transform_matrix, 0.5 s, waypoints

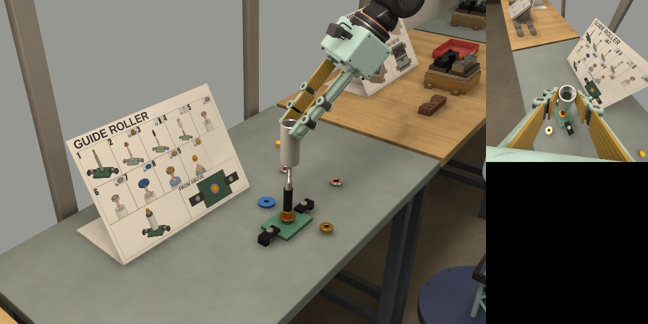R 669 -396 279, 55 -34 -77, -53 -85 0, 44. Camera 1548 197 816, -65 -56 -52, -64 77 -1
matrix: 0.651 -0.527 0.546 0.669 -0.406 -0.850 -0.336 -0.396 0.641 -0.003 -0.768 0.279; gripper: 0.044

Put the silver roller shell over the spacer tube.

matrix: 0.648 -0.527 0.551 0.668 -0.402 -0.850 -0.340 -0.397 0.647 -0.001 -0.762 0.180; gripper: 0.035
